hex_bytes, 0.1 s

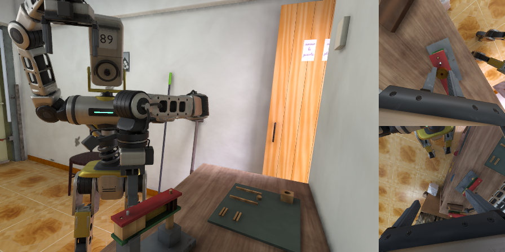R -337 -100 602, 0 100 0, 99 0 16, 110. L -119 241 433, 0 100 0, -27 0 96, 26. Base. Camera 1311, 1 17 99, 100 -5 0

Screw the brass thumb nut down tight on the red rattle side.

8008008008008008000008197F780D7FF800773D96800800800
